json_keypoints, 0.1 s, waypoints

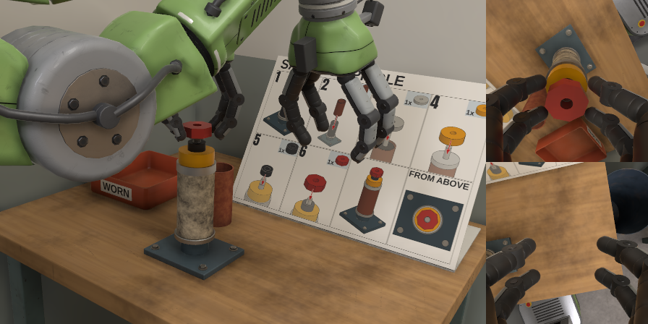R 536 -356 1097, 29 -10 -95, -33 -95 0, 60, tips 18 -38 147, 18 38 147, -18 38 147, -18 -38 147. L 571 -142 1064, 0 0 -100, -71 70 0, 40, tips 18 28 147, 18 -28 147, -18 -28 147, -18 28 147. Camera -69 -513 1268, 86 40 -32, 43 -90 5
{"right": {"points": [501.2, -344.5, 1210.6, 549.4, -318.6, 1096.6, 523.5, -393.8, 1096.4], "thumb": [18.4, -37.9, 146.7], "index": [18.4, 37.6, 146.7], "middle": [-18.4, 37.6, 146.7], "ring": [-18.4, -37.6, 146.7]}, "left": {"points": [571.6, -141.8, 1184.3, 549.9, -120.6, 1064.4, 592.8, -162.7, 1064.3], "thumb": [18.3, 27.8, 146.8], "index": [18.4, -28.3, 146.6], "middle": [-18.4, -27.9, 146.6], "ring": [-18.4, 27.6, 146.8]}}

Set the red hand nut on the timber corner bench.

{"right": {"points": [500.6, -344.7, 1210.3, 549.1, -318.9, 1096.4, 523.2, -394.2, 1096.2], "thumb": [18.4, -37.7, 146.8], "index": [18.4, 38.0, 146.8], "middle": [-18.4, 38.0, 146.8], "ring": [-18.4, -38.0, 146.8]}, "left": {"points": [572.4, -141.9, 1183.5, 562.5, -113.0, 1063.6, 580.5, -170.4, 1063.4], "thumb": [18.3, 26.9, 145.6], "index": [18.4, -28.4, 146.7], "middle": [-18.4, -27.6, 146.6], "ring": [-18.4, 27.5, 146.9]}}
